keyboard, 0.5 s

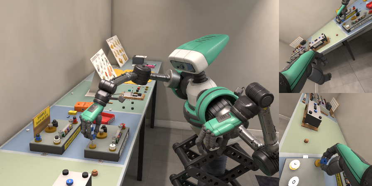R -176 566 1056, 0 100 0, -63 -1 -78, 10, tips 15 32 124, 24 58 125, 6 56 125, -10 43 56, -22 42 51. L 246 438 753, -1 100 0, 100 1 1, 32, tips 15 -23 124, 24 -70 126, 6 -70 125, -10 -41 66, -21 -39 60. Base. Camera 663, 2 33 95, 100 -5 0

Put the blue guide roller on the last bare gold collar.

R> d1 f7 s3 j3 x10 L> x1
